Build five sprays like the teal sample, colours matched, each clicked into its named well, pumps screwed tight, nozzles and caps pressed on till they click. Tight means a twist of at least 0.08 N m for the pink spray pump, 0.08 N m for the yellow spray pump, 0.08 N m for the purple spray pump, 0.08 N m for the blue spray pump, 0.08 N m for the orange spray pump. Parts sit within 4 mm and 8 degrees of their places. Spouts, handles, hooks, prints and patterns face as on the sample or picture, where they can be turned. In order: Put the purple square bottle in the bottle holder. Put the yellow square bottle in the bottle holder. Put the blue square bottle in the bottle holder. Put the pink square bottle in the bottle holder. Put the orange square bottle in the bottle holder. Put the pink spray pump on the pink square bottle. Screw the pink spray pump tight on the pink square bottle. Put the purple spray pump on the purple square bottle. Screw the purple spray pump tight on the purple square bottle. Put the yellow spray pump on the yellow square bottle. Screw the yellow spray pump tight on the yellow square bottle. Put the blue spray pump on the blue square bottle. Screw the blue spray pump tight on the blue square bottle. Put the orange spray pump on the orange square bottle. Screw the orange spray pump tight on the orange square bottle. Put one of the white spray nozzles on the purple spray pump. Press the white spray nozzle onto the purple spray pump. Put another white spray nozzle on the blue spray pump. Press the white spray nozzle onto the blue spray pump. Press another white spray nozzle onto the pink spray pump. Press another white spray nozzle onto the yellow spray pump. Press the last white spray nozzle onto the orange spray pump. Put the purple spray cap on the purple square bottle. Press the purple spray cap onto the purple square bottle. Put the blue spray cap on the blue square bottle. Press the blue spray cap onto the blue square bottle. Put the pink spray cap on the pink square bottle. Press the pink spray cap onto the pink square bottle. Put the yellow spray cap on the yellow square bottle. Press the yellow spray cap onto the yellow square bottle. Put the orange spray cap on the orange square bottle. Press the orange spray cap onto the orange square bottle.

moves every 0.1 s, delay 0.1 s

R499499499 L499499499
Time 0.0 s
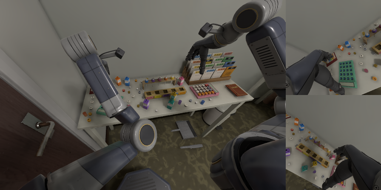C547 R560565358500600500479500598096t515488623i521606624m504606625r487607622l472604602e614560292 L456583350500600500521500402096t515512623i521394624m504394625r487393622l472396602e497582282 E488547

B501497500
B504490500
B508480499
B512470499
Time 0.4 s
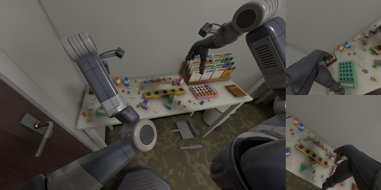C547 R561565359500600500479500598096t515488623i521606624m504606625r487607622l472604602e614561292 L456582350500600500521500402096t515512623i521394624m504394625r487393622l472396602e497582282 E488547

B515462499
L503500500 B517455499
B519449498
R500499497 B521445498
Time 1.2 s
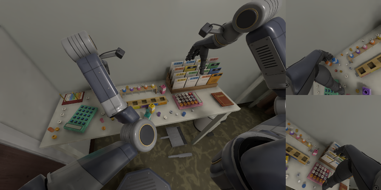C547 R560566358499600500479500598096t515488623i521606624m504606625r487607622l472604602e611561290 L456583350500600500521500402096t515512623i521394624m504394625r487393622l472396602e494582280 E488547

B519452498
B516458499
B513466499
B510475499
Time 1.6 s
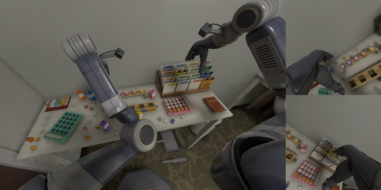C547 R560566358499600500479500598096t515488623i521606624m504606625r487607622l472604602e613560291 L456583349500600499521500402096t515512623i521394624m504394625r487393622l472396602e496582281 E488547

B506484499
hold
hold
hold
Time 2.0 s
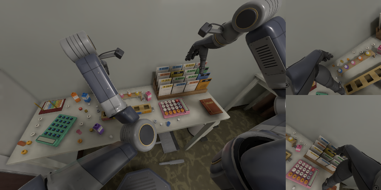C547 R560566358499600500479500598096t515488623i521606624m504606625r487607622l472604602e613560291 L455583349500600499521500402096t515512623i521394624m504394625r487393622l472396602e496582282 E488547

hold
hold
hold
hold
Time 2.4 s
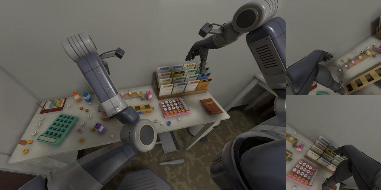C547 R560565358500600500479500598096t515488623i521606624m504606625r487607622l472604602e614561292 L456583350500600500521500402096t515512623i521394624m504394625r487393622l472396602e497582282 E488547

hold
hold
R499499499 E507500
E526501
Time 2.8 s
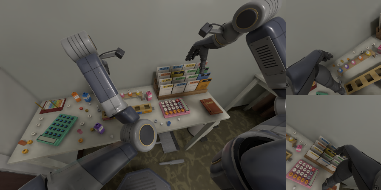C547 R560565358500600500479500598096t515488623i521606624m504606625r487607622l472604602e614560292 L456583350500600500521500402096t515512623i521394624m504394625r487393622l472396602e497582282 E488547

E544502
E549503
E535502
hold
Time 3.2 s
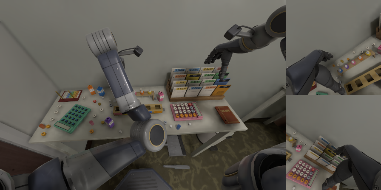C548 R581565347500600500495500600096t515488623i521606624m504606625r487607622l472604602e622560272 L477582356500600500505500400096t515512623i521394624m504394625r487393622l472396602e506582282 E498548

hold
hold
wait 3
L499499499
R499494498e500496501 L499495499e500495500
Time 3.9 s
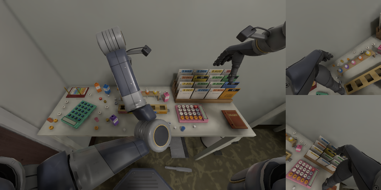C548 R586565343500600500499500600096t515488623i521606624m504606625r487607622l472604602e624560267 L482582357500600500501500400096t515512623i521394624m504394625r487393622l472396602e508582282 E500548

R499487498e500488500 L499487499e500488500
R498480499e500481501 L499480499e500481501
R498475499e499478502 L499475498e500478502
R499476499e499479502 L499477499e499479502
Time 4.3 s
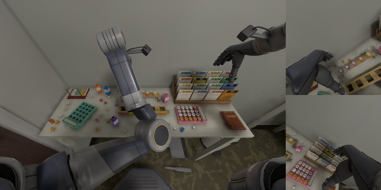C548 R586565343500600500499500600096t515488623i521606624m504606625r487607622l472604602e624560267 L482582357500600500501500400096t515512623i521394624m504394625r487393622l472396602e508582282 E500548

R499478499e500480501 L499479499e499479501
R499479499e500480501 L499479499e500479500
R499479498e500480501 L499478499e500479501
R499480498e500481500 L499480499e500481501
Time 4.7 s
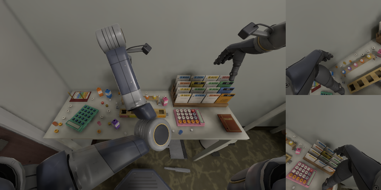C548 R586564343500600500499500600096t515488623i521606624m504606625r487607622l472604602e624559268 L482581356500600500501500400096t515512623i521394624m504394625r487393622l472396602e508581282 E500548

R499482499e500483500 L498483499e500483500
R499482499e500484501 L498483499e500483500
R499483499e500484501 L499483499e499484500
R499488499e500487499 L499488498e499487498
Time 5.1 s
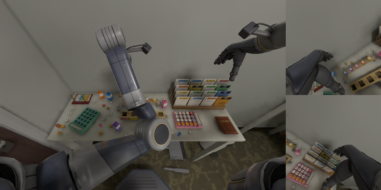C548 R586563343500600500499500600096t515488623i521606624m504606625r487607622l472604602e624558267 L482581357500600500501500400096t515512623i521394624m504394625r487393622l472396602e508580283 E500548

hold
hold
hold
hold
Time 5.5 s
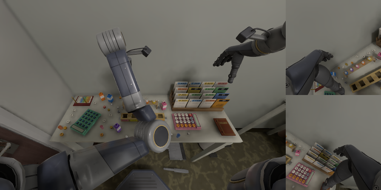C548 R586566343500600500499500600096t515488623i521606624m504606625r487607622l472604602e624561267 L482583356500600500501500400096t515512623i521394624m504394625r487393622l472396602e508583282 E500548

hold
hold
Lr500504501
L499499499i501500500m501500500r500524499l501512505
Li502500500m502500500r501558481l504543504
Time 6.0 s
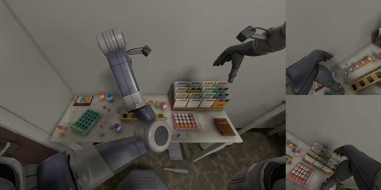C548 R586565343500600500499500600096t515488623i521606624m504606625r487607622l472604602e624561267 L482583356500600500501500400096t515512623i521394624m504394625r488394622l472396602e508582282 E500548

Lr502560455l507563481
Li502500500r503540449l506551455
Ll503523457
hold
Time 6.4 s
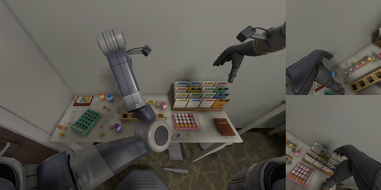C548 R586565343500600500499500600096t515488623i521606624m504606625r487607622l472604602e624561267 L482583357500600500501500400096t515512623i523394624m506394625r489459582l478459587e508582282 E500548

Ll500500494
Lr500499496l500500496
L497498500
L494497501502500500500r500500498l501500498
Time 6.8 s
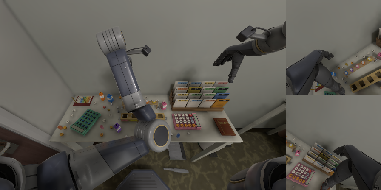C548 R586565343500600500499500600096t515488623i521606624m504606625r487607622l472604602e624561267 L482582357500600500501500400096t515512623i524395624m506394625r490461569l479461563e508582282 E500548

L491495502503499501500e494505506
L487493504504499502500e489510510
L483492506505499502500l500500499e486511513
L480490507507499503500e483512514
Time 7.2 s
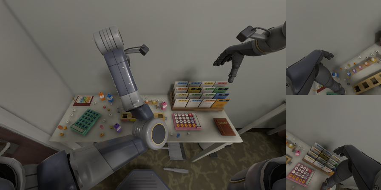C548 R586565343500600500499500600096t515488623i521606624m504606625r487607622l472604602e624561267 L479581358498600504501504400096t515512623i524395624m506394625r490460567l479461560e505584285 E500548

L478489507508499504500e480514515
L476489506508500504500r500499500e476515517
L475489505508500505500e472517517
L476490505508501507500e467519516
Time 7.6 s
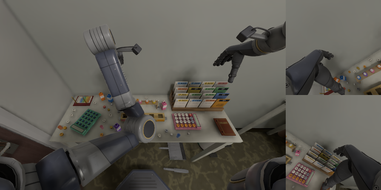C548 R586565343500600500499500600096t515488623i521606624m504606625r487607622l472604602e624561267 L471577362493599513502513401096t515512623i524395624m506394625r490460567l479461559e496590291 E500548

L477493503507503508500e463521515
L477496501506504509500e460522513
L479500500505505510500e457522509
L482506498504506511500e455523504
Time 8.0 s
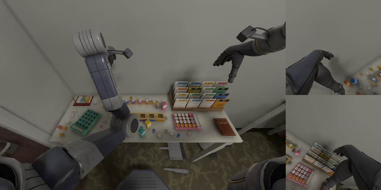C548 R586565343500600500499500600096t515488623i521606624m504606625r487607622l472604602e624561267 L459573364481595526496525403096t515512623i524395624m506394625r490460566l479461559e481599298 E500548

L484512495502508511500e453523501
L486517493499509511500e452521497
L487521493498509510500e452519493
L488522493498509509500e454517490
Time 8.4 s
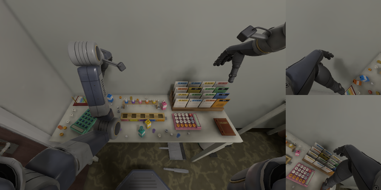C548 R586565343500600500499500600096t515488623i521606624m504606625r487607622l472604602e624561267 L452577363468590531480526405096t515512623i524395624m506394625r490460566l479461559e460609298 E500548

L488520494498508508500e456513488
L488518495499507507500e457509487
L489520495499507506500e458508484
L490525493497507504500e461508481
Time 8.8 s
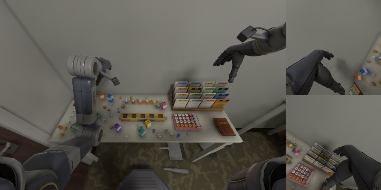C548 R586565343500600500499500600096t515488623i521606624m504606625r487607622l472604602e624561267 L447586361460585533466520408096t515512623i524395624m506394625r490460566l479461559e440615292 E500548

L492528491495507502500e464507478
L494532487494506500500e467507475
L497534484493506499500e471507473
L499535481492507497500e475506473
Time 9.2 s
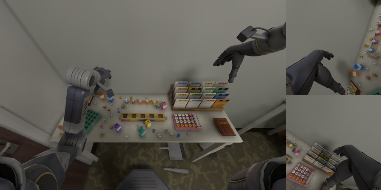C548 R586565343500600500499500600096t515488623i521606624m504606625r487607622l472604602e625561267 L444599357460586532456512411096t515512623i524395624m506394625r490460566l479461559e424619283 E500548

L501535479492506496500e478506472
L503534477491505495500e481505472
L505532476491505493500e485504473
L507530475491505492500e488504473
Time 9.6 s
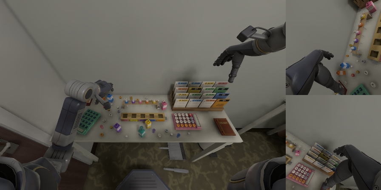C548 R586565343500600500499500600096t515488623i521606624m504606625r487607622l472604602e625561267 L445615348467591524448503414096t515512623i524395624m506394625r490460566l479461559e415621270 E500548

L509527474491504491500e491504475
L510523475491503491500e493503477
L511519477492503491500e495502480
L511516478493502491500e497502482
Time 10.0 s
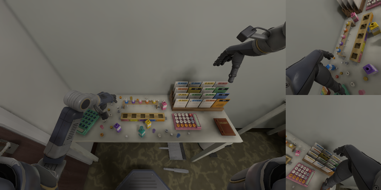C548 R586565344500600500499500600096t515488623i521606624m504606625r487607622l472604602e625561267 L450627337480597513443500418096t515512623i524395624m506394625r490460566l479461559e411623258 E500548

L511514480494501492500e498503484
L510511483495501493500e498502486
L509508485496502494500e499501489
L508505488497501494500e500501491
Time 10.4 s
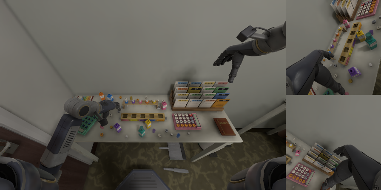C548 R586565344500600500499500600096t515488623i521606624m504606625r487607622l472604602e624561267 L455633330491599505441499419096t515512623i524395624m506394625r490460566l479461559e410624251 E500548

L506503490497501495500e500500493
L504502493e500500496
L502502496499500499500e500500499
hold
